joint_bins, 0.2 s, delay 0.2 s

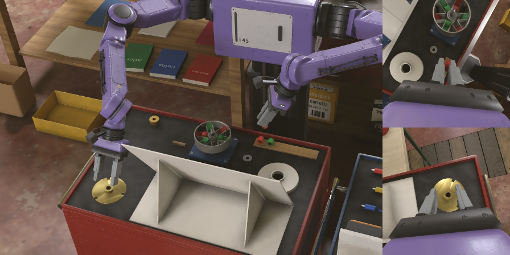R joints 106 38 60 70 72 56 26, 730 -293 55, 56 -4 -83, -7 -100 0, 45. L joints 126 55 62 125 95 63 -27, 432 91 115, 15 -44 -88, -95 -31 0, 14. Torso joints 789. Base. Camera 1761 472 1403, -66 -31 -69, -35 93 -8

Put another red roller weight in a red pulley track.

128 128 128 128 128 128 128 122 129 101 131 120 113 123 183 24 128 128 128 128
